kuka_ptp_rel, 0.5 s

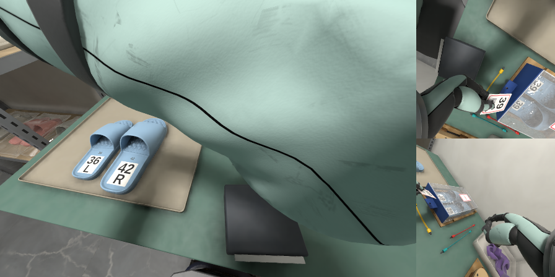R joints 143 114 -71 124 142 -103 65, 413 -300 1114, 14 4 -99, 96 26 14, 0, tips 27 66 79, 24 92 102, 4 33 54. L joints 148 44 -85 124 118 -82 -50, 427 -51 991, 89 -24 -39, 42 6 91, 0, tips 13 -35 105, 17 -45 106, 4 -43 105. Torso joints 101. Base. Head 11 30. Camera 255 16 1191, 63 17 -75, 19 -98 -7

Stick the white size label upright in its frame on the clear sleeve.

R: PTP_REL {A1 -6.43, A2 -8.80, A3 -3.27, A4 -7.18, A5 -7.12, A6 13.85, A7 -14.27}
L: PTP_REL {A1 -7.15, A2 1.92, A3 0.69, A4 -10.10, A5 -0.44, A6 -0.99, A7 -14.33}
